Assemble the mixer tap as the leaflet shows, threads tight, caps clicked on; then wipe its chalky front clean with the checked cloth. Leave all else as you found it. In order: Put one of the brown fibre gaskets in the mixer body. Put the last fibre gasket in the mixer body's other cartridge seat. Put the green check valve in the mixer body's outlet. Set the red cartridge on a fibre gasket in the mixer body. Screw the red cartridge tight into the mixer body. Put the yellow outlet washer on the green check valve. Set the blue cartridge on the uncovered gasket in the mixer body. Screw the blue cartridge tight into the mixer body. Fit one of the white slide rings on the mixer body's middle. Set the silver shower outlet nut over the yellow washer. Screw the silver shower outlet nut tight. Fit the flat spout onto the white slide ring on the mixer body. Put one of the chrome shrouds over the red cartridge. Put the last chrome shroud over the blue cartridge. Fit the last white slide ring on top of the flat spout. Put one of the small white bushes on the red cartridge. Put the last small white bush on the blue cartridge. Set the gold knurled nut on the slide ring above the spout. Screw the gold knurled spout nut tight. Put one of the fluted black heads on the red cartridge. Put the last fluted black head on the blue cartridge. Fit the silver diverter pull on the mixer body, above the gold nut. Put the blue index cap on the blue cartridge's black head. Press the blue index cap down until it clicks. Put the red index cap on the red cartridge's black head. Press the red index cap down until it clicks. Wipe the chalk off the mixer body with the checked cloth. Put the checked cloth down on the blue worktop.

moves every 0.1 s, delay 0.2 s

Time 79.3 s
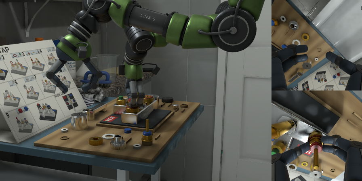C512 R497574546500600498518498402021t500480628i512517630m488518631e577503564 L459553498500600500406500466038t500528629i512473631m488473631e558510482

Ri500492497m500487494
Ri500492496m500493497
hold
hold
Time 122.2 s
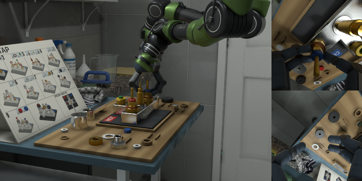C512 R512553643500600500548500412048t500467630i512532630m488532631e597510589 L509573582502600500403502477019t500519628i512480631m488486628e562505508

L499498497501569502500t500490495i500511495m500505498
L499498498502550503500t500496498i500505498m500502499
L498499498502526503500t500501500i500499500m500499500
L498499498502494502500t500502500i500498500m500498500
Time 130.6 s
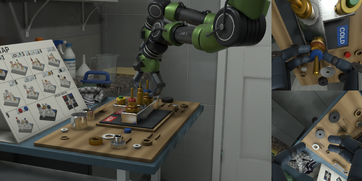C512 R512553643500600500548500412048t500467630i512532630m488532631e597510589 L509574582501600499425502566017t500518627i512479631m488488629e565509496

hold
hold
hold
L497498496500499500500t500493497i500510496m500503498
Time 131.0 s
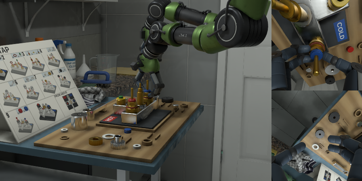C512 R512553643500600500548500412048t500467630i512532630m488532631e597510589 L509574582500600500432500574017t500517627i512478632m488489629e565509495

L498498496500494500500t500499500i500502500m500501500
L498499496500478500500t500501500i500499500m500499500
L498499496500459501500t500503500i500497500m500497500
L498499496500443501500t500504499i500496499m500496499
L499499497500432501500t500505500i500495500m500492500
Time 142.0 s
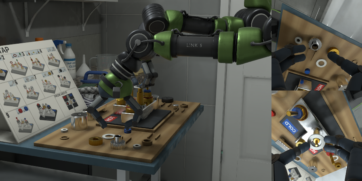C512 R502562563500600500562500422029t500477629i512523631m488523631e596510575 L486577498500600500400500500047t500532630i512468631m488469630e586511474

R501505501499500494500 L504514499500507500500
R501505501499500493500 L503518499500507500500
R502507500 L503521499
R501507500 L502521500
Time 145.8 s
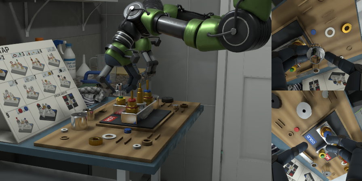C512 R504557592505600499561496421038t500472630i512527631m488527630e598510580 L486560533499600500422499437032t500524628i512475630m488475630e565510487

R505525558 L500504542500474499500
R505523552501500503500 L501512541500475500500
R504518543 L501518541500475500500
R504514532 L500521541501475500500
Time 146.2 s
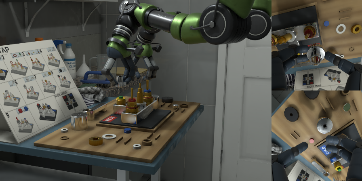C512 R505565612502600499561498421038t500472630i512527631m488527630e600511583 L486557547500600500443500418032t500525629i512475630m488475630e555507499

R502508521 L500521539501476500500
L500519535501478500500
R501501503 L500515528500481500500
L501511521500486500500
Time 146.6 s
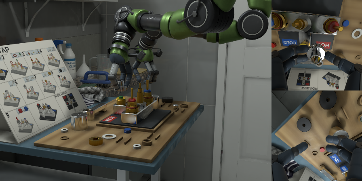C512 R506570624500600499561499421038t500472630i512527631m488527630e599510585 L486564561500600500468500405032t500525629i512475630m488475630e547500512

L501506513500491500500
R501499499
hold
hold
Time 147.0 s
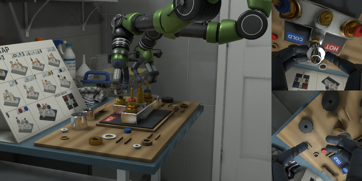C512 R506571625500600499561499421038t500472630i512527631m488527630e599510585 L485568569500600499485499401032t500525629i512475630m488475630e541493521

hold
hold
hold
R500499498
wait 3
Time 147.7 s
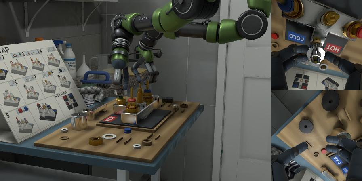C512 R506571625500600500561499421038t500472630i512527631m488527630e599510585 L485569570500600500487500401032t500525629i512475630m488475630e541493522

L501503498502500499500
L501507498503500498500
L500509498
L500509498
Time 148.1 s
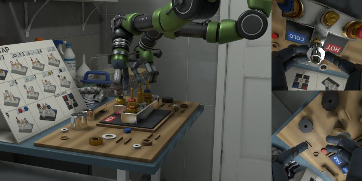C512 R506571625500600500561499421038t500472630i512527631m488527630e599510585 L486569570501600501487501401032t500525629i512475630m488475630e541493521

L501507499
L501506499
L501504499
hold
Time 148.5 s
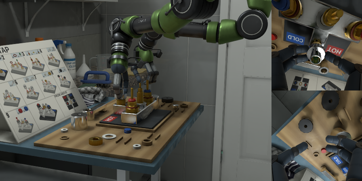C512 R506571625500600500561499421038t500472630i512527631m488527630e599510585 L485572569502600502487502401032t500525629i512475630m488476630e540492521

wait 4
L500500499t500492497i500508496m500507497
L500501499500501500500t500488495i500511495m500510496
L500501499500507500500
L500501499500515500500t500487494i500512495m500511496
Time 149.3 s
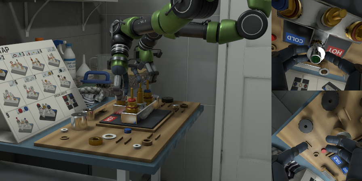C512 R506571625500600500561499421038t500472630i512527631m488527630e599510585 L486573569502600502487503401032t500524629i512475630m488476630e540492521

L500501499500521500500
L500501499500524500500
R500499499 L500501499500525500500
L500501499500528500500
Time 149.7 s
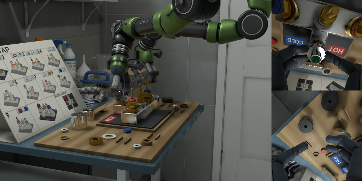C512 R506571625500600500561500421038t500472630i512527631m488527630e599510585 L485574569502600502475503403031t500524629i512475630m488476630e541493521

L500501499501541500500t500489495i500511495m500510496
L500501499501556501500
L500501499502568501500t500490496i500510496m500509497
L501501498501569502500t500492497i500508497m500507497
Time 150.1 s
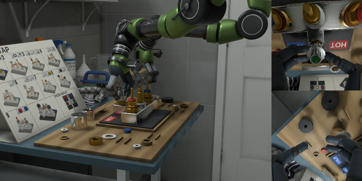C512 R506571625500600500561499421038t500472630i512527631m488527630e599510585 L485574570503600502446504416031t500524629i512475630m488476630e545497517

L501500498500550504500t500497499i500503499m500502499
L502500499499523505500t500501500i500499500m500499500
L502500499498487504500t500502500i500498500m500498500
L502500499499457502500t500504500i500497500m500497500
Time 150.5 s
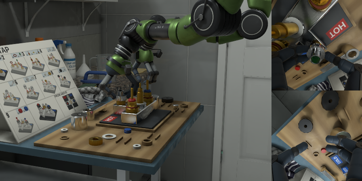C512 R506571625500600500561499421038t500472630i512527631m488527630e599510585 L485574570504600501405504470031t500524628i512475630m488476630e553504507

L502500500499438501500i500496500m500497500
L501499499500430501500t500503500i500498500
L501498500499427500500i500499500
L500498499499426500500
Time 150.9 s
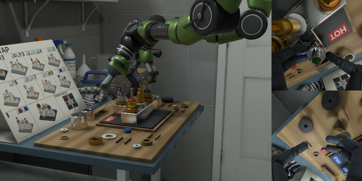C512 R506571625500600500561500421038t500472630i512527631m488527630e599510585 L486574570501600501418501443038t500528629i512472630m488473630e551502511

L500498498499426500500
L500498498499426500500t500501501i500504501m500504501
L501498498499427499500
L501497498499430499500i500505500m500504500
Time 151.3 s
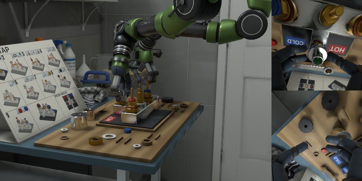C512 R506571625500600500561499421038t500472630i512527631m488527630e599510585 L486574570500600501484501401041t500530629i512471630m488472630e540492522

L501497497499451499500t500498499i500501499m500501499
L501498497500478499500t500492497i500504498m500504498
L501499498500515499500t500487495i500507497m500507497
L501499499501544499500t500485493i500509496m500509496
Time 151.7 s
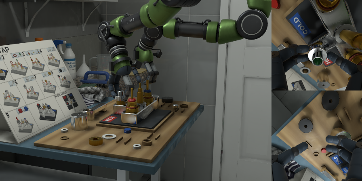C512 R506571625500600500561499421038t500472630i512527631m488527630e599510585 L486574570499600500556500417038t500531630i512476631m488476630e530483526

L501498500500564500500t500487494m500508497
L501498499500572500500t500487494i500510496m500510497
L501498499500575501500
L501498499499576501500
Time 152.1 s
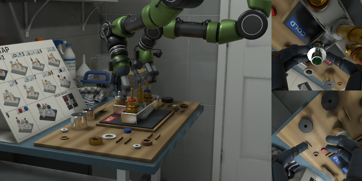C512 R506571625500600500561500421038t500472630i512527631m488527630e599510585 L486574570500600501529501404032t500526628i512477630m488477629e534486526

L501498499499576501500
L501498499499576501500
L500498498499576501500
L500498498500572502500t500490496i500507497m500507497
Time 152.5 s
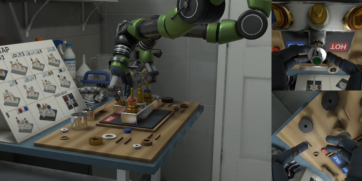C512 R506571625500600500561499421038t500472630i512527631m488527630e599510585 L486574570501600501449502414032t500526628i512477630m488478630e545497518

L500498498500551503500t500497499i500503499m500503499
L500498499500523503500t500501500i500499500m500499500
L500499499500486502500t500502500i500498500m500498500
L500499499500456500500t500503500i500497500m500497500
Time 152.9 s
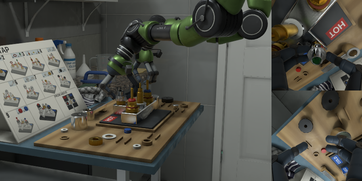C512 R506571625500600500561499421038t500472630i512527631m488527630e599510585 L486574570501600500404501474032t500526628i512477630m488477630e554504506

L500500499500436500500t500503500i500497500
L500499500500428500500
L500499500499425501500t500500501i500497500m500497500
L501498499499425500500i500497500m500497500
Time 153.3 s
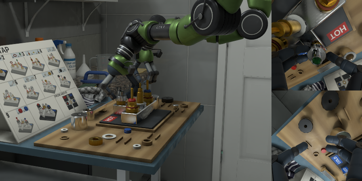C512 R506571625500600500561500421038t500472630i512527631m488527630e599510585 L486574570501600501416501446038t500529628i512474630m488474630e551502511

L501498498499425500500t500500501
L501497497499425499500i500504500m500504500
L501497497499425499500
L500497497499429499500i500505500
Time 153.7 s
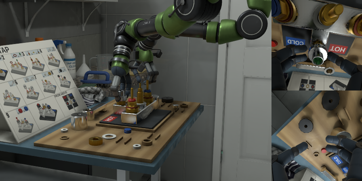C512 R506571625500600500561499421038t500472630i512527631m488527630e599510585 L486574570500600502483501402042t500530629i512471631m488472630e541492522

L501498497499450499500t500498500i500501500m500501500
L501498498499478499500t500493498i500503499m500503499
L501498498500515499500t500488495i500507497m500507497
L501498499500544499500t500485493i500509496m500509496
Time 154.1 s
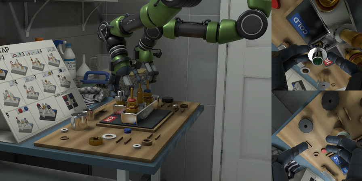C512 R506571625500600500561499421038t500472630i512527631m488527630e599510585 L485574570499600500556501417037t500530629i512476630m488476630e531484526

L501498500500563500500
L502498499500572500500t500486494i500510496m500509497
L502498499500575500500
L502498499499576501500
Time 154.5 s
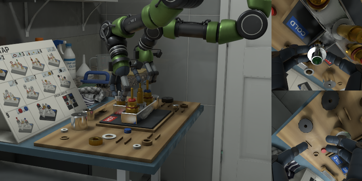C512 R506571625500600500561499421038t500472630i512527631m488527630e599510585 L485574570500600501529501404032t500526628i512477630m488478629e533486526

L501498499499576501500
L501498498499577502500
L501498498499577502500
L501498498499573502500t500491496i500508497m500507497
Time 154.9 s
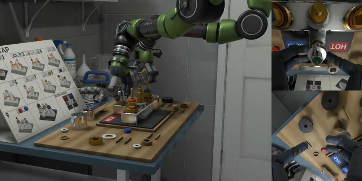C512 R506571625500600500561499421038t500472630i512527631m488527630e599510585 L486574570501600501450502413031t500526628i512477630m488478630e545496518

L501498498499551502500t500497499i500503499m500503499
L501498498500523502500t500501500i500499500m500499500
L501499498500486502500t500502500i500498500m500498500
L500499499500457501500t500503500i500497500m500497500
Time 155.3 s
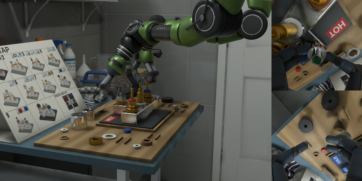C512 R506571625500600500561499421038t500472630i512527631m488527630e599510585 L486574570501600500404501473032t500526628i512477630m488477630e554504507

L500499499500437501500i500497500m500497500
L500499500500429501500t500502500
L500498499499426500500t500501500i500497500m500496500
L500498499499425500500
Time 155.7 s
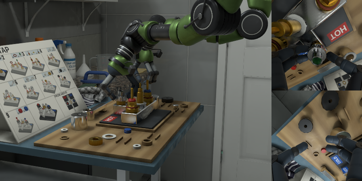C512 R506571625500600500561500421038t500472630i512527631m488527630e599510585 L486574570501600501416501446038t500529629i512474630m488475630e551502511

L500497498499425499500
L500498497499425499500t500497501i500504500m500504500
L501498497499425499500t500501501i500505500
L501498497499429499500i500505500
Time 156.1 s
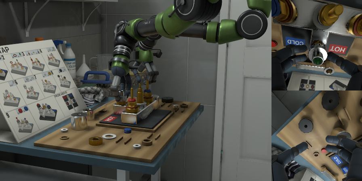C512 R506571625500600500561499421038t500472630i512527631m488527630e599510585 L486575570500600501483501401042t500530629i512471631m488471630e540492522

L501497498499448499500t500499500i500499500m500499500
L501497498499470499500t500494498i500502499m500502499
L501498498t500489496i500505498m500505498
Lt500485493i500510496m500509496
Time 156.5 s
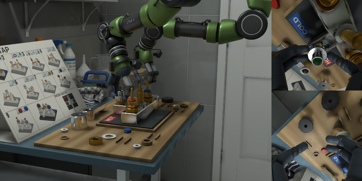C512 R506571625500600500561499421038t500472630i512527631m488527630e599510585 L486574570499600500556500417038t500531630i512475630m488475630e530483526

Lm500508497
Lt500486494i500510496m500509497
L501498500500513500500t500487494
L501498500501535500500
